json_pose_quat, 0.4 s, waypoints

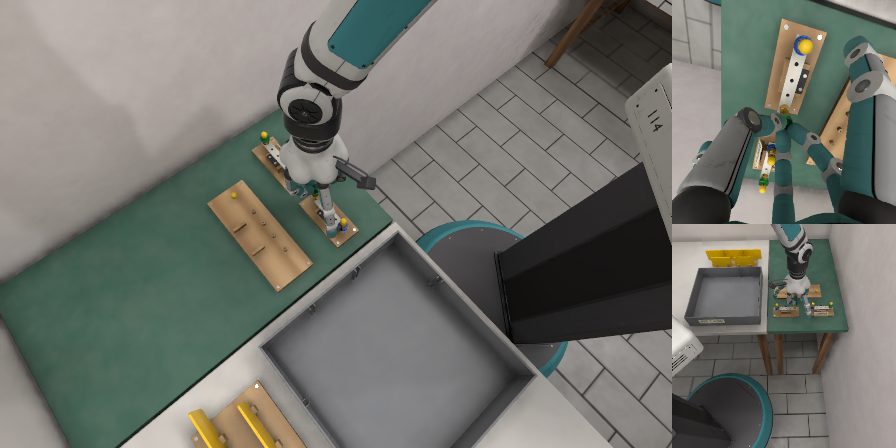R 577 -84 861, 0 0 -100, 100 2 0, 5, tips 0 -9 145, 90 -30 145, 7 9 145, -7 8 145, -90 -29 145. Camera 560 228 1458, -3 -37 -93, -100 -1 4
{"arm": {"position": [0.577, -0.084, 0.861], "rotation": [0.000, -0.701, -0.713, 0.001], "gripper": 0.005, "thumb": [0.000, -0.009, 0.145], "index": [0.090, -0.030, 0.145], "middle": [0.007, 0.009, 0.145], "ring": [-0.007, 0.008, 0.145], "little": [-0.090, -0.029, 0.145]}}

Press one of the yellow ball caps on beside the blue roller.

{"arm": {"position": [0.576, -0.084, 0.857], "gripper": 0.000, "thumb": [0.000, -0.002, 0.140], "middle": [0.003, 0.004, 0.141], "ring": [-0.003, 0.004, 0.141]}}
